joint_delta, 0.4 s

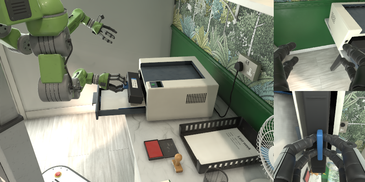R joints -37 -18 64 32 65 113 -116, 522 -170 133, 53 -83 -19, 13 -15 98, 5, tips 18 -9 147, 18 12 147, -18 12 147, -18 -10 145. L joints 9 41 25 43 82 -99 59, 768 106 300, 44 -72 -54, -85 -53 0, 100, tips 18 58 147, 18 -58 147, -18 -57 147, -18 58 147. Torso joints 683. Camera -368 -858 791, 70 47 -53, 56 -83 0

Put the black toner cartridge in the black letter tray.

R475458569526469554426495t500525486i500467480m500466479r500529484 L500499501501500500501499t500501500i500500500m500500500r500500501
